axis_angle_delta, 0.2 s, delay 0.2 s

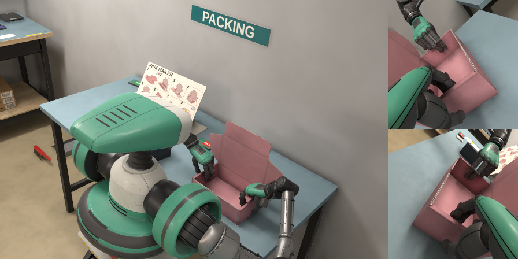R 457 -127 903, 2 11 -99, -2 99 10, 27, tips 15 26 124, 23 68 126, 6 68 125, -9 40 68, -21 39 60. L 459 122 901, 7 -18 -98, 0 98 -19, 27, tips 15 -26 125, 24 -68 125, 6 -67 125, -10 -39 67, -22 -39 59. Base. Camera -465 -665 1911, 62 57 -54, 71 -70 6

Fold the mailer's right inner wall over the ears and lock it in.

right position: -0.3 -2.0 5.2; rotation: -0.34 0.73 -0.59 1.4; gripper: 6.2; thumb: 0.0 -2.0 0.1; index: 0.0 1.9 0.0; middle: 0.0 1.9 0.1; ring: -0.1 0.1 0.2; little: 0.0 0.0 0.0
left position: 0.3 0.8 4.5; rotation: 0.26 0.53 0.81 2.9; gripper: 6.0; thumb: 0.0 1.9 0.0; index: 0.0 -1.9 0.1; middle: 0.0 -1.9 0.0; ring: 0.0 -0.2 0.4; little: 0.0 0.0 0.0
